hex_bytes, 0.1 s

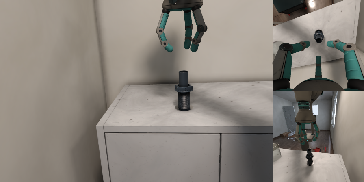R 143 105 792, 0 100 0, -57 0 82, 66, tips 0 -43 179, 38 22 179, -37 21 179. Camera 1220, -2 30 95, 100 7 0

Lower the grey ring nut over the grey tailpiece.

done
